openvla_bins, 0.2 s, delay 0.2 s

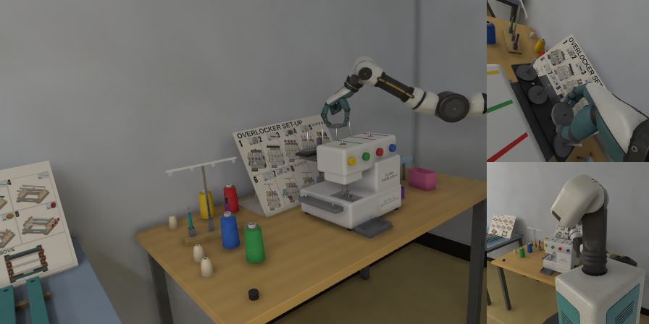R 356 -149 1377, 13 95 30, -89 -2 45, 46, tips 16 16 124, 24 78 126, 6 77 125, -10 43 56, -22 42 50. Base. Camera 1277, -10 -96 -25

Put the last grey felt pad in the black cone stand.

130 148 133 128 128 128 84 128 128 128 128 128 128 128 128 128 128 128 128 128 128 128 128 128 128
